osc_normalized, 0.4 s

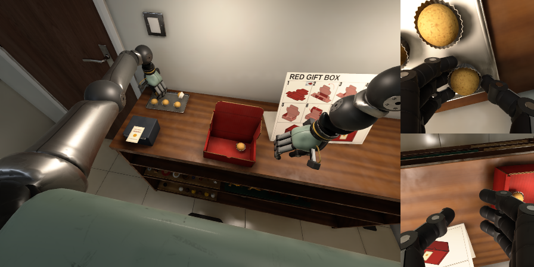R 426 -236 134, 9 13 -99, 1 99 14, 31, tips 0 -25 145, 23 24 147, 0 24 147, -23 24 147. L 756 385 28, 11 0 -99, 39 92 4, 36, tips 0 25 144, 23 -21 145, 0 -28 147, -23 -22 146. Base. Head 11 55. Camera 127 13 605, 56 11 -82, 19 -98 0

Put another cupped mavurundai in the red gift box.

[0.000, 0.000, 0.000, 0.000, 0.000, 0.000, 0.50, 0.000, 0.000, 0.000, 0.000, 0.000, 0.000, 0.000, 0.000, 0.000, 0.000, 0.000, 0.000, 0.000, 0.000, 0.157, 0.000, 0.000, 0.000, 0.67, 0.000, 0.000, 0.000, 0.000, 0.000, 0.000, 0.000, 0.000, 0.000, 0.000, 0.000, 0.000, 0.000, 0.000, 0.000, 0.000, 0.000]
